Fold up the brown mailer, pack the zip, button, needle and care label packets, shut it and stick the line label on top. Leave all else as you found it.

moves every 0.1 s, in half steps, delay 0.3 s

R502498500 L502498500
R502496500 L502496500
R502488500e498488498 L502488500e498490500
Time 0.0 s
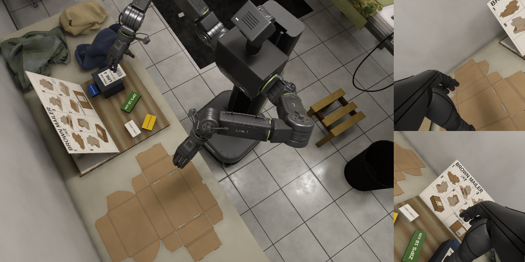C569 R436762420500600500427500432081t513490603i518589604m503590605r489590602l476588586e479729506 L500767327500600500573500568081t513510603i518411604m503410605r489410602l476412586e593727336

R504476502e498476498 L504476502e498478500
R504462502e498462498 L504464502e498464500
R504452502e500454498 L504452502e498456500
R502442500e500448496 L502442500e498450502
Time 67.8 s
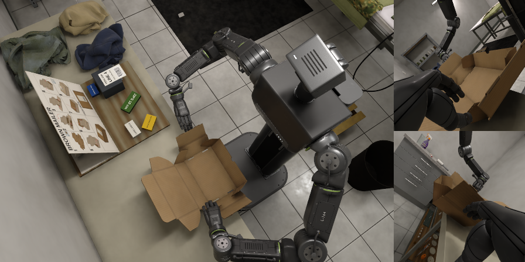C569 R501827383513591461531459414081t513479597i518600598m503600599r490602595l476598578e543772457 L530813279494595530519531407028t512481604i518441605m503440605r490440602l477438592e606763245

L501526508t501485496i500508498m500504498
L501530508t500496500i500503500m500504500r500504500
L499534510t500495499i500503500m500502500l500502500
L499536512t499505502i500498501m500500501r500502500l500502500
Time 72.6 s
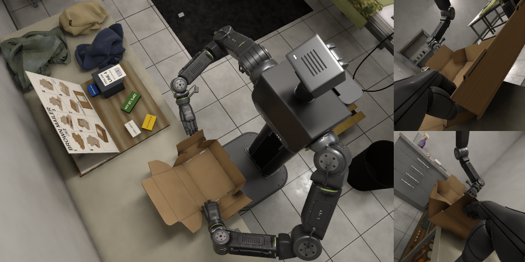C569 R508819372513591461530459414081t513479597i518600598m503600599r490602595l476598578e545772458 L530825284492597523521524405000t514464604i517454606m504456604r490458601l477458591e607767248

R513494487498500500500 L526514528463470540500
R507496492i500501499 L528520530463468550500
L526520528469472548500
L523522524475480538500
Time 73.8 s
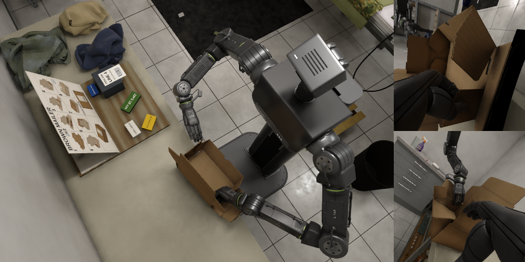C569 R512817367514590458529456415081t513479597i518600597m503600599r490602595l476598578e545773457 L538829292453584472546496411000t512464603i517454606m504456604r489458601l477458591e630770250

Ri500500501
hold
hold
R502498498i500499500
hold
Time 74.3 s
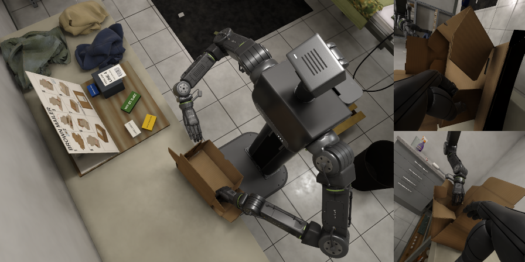C569 R512817367514590458529456415081t513479597i518601597m503600599r490602595l476598578e545773457 L538830292453584471546495411000t511463603i517453606m504455604r490457602l477458591e631770250

hold
R497500482501512488500
R494500468502524474500
R497500456500536464500
R501502454500542464500
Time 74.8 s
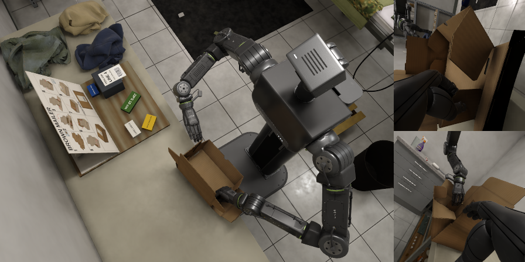C569 R512817366515589458527455415081t513479597i518599598m503600599r490602595l476598578e545774456 L538830292453584471546495411000t511463603i517453606m504455604r490457602l477458591e631770251

R513504461498546470500i500502499
R522506469496546476500
R534512478491548483500
R539516485487552489500e598510500
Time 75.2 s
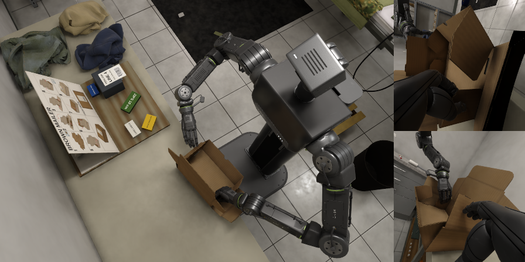C569 R512817359524585453496453412081t513479597i517599598m503600599r490602595l476598578e548777453 L538830292453584471546495411000t511463603i517453606m504455604r490457602l477458591e631770251

R541516487484552495500i501501500
R539512487484554499500t500502501i501498502m500498502r500497502l500498502
R533510484490556503500t500503501i501498501m500499500
R529506482497558510500t500511504i501493503m500496501r500495503l500496504
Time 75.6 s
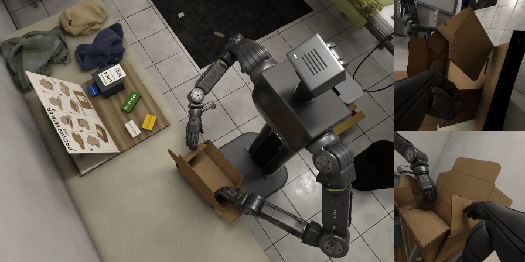C569 R517819355514579441465448422081t513479597i516602597m503600599r490602595l476598578e564779453 L538830292453584471546495411000t511463603i517453606m504455604r490457602l477458591e631770251

R523502483501552514500t501522507i501487505m500493502
R517498485503540514500t501524507i501485506m500493502r500496503l500496503
R511498489501522510500t501529504i501482506m500492502e548500475
R509500491499508508500t501527501i501482505m500493501e512500493
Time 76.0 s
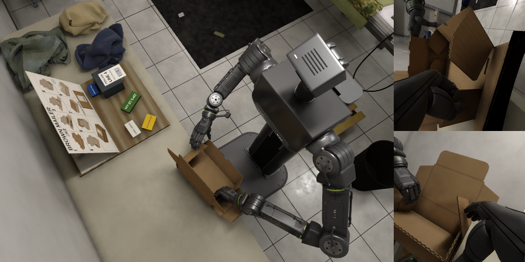C569 R521820353489576436443443441081t513488601i516599598m503597600r490597598l476594581e584780448 L538830292453584471546495411000t511463603i517453606m504455605r490457602l477458591e631770250

R504502494498498506500t501522499i501484504m500494501r500498501l500499501e492500503
R502502494496494504500t501516498i501485504m500495502r500497501l500497502e490502503
R500502494496492502500t501512498i501484504m500491503r500495502l500496503
R498500494496490502500t501512498i502478504m500482502r499491502l500493505
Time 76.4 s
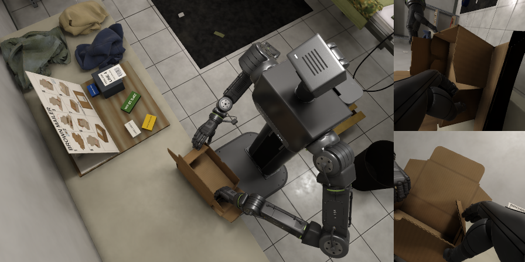C569 R522820351479574437441439448056t513519605i515587602m503587602r490594600l476592583e590780445 L538830292453584471546495411000t511463603i517453606m504455605r490457602l477458591e631770250

R498500494494488502500t500506497i502477501m500482500r499486501l500490506
R496500494494486502500t500502498m500486500
R497500492494484502500t499494500i501490500m500498500r500493500
R497500492494482502500t499490501i501494500m500499501r500491500l500493502
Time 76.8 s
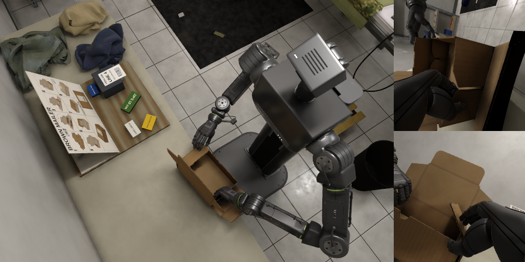C569 R521819350482572433444437447035t514527604i516576606m503572605r489585602l476585588e590781444 L538830292453584471546495411000t511463603i517453606m504455605r490457602l477458591e631770251

R497500492492480501500t499481501i501503500m500507501r500496500l501496502
R495500492492478501500t499488501i501498500m500500501r500491500l501493501
R493498491492476501500t499485500i502504500m500505500r501500500l501500500
R492498493492476499500i501501500m500501500r500499500l500499500
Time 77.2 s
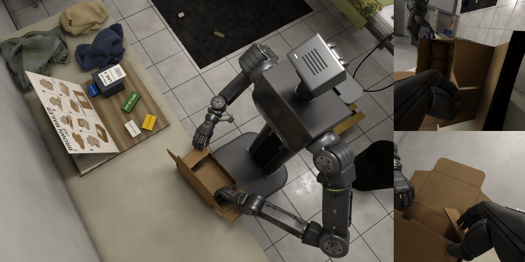C569 R521819349489568427450433445045t513513604i517571605m503570605r489574602l477576591e588783442 L538830292453584471546495412000t511463603i517453606m504455605r490457602l477458591e631770251

R492498493492476499500t499491499i502504499m500503499r500503500
R492498495492476499500i501503500l500499501
R494498496494482500500t500498500
Rt499501500
